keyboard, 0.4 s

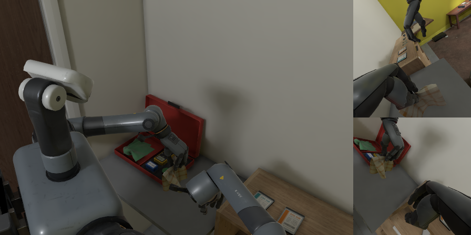R 98 861 729, 0 100 0, 45 0 89, 20, tips 17 28 123, 25 65 124, 6 65 124, -14 65 121. L -6 884 948, 1 100 1, -88 0 47, 2, tips 15 -30 124, 24 -49 124, 6 -49 125, -13 -47 121. Base. Camera 1855, 0 57 82, 100 0 0

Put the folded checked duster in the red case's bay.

L> a30 r7 w91 q21 l2 x2
